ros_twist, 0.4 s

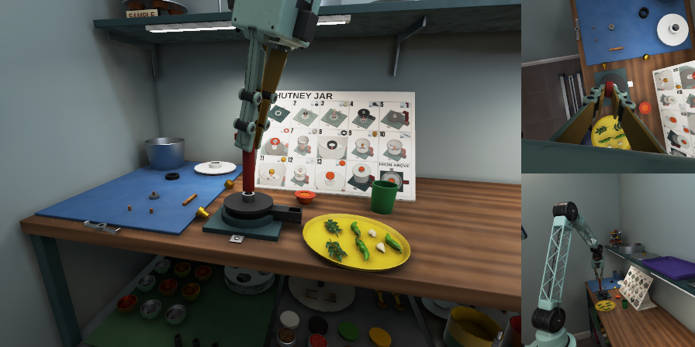R 707 -192 187, 25 3 -97, 9 -100 0, 17. Camera 416 180 266, 55 -78 -30, -81 -58 1

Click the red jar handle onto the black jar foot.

twist: {linear: {x: -0.138, y: -0.110, z: -0.039}, angular: {x: 0.01, y: -0.04, z: 0.59}}
gripper: {position: 0.009}
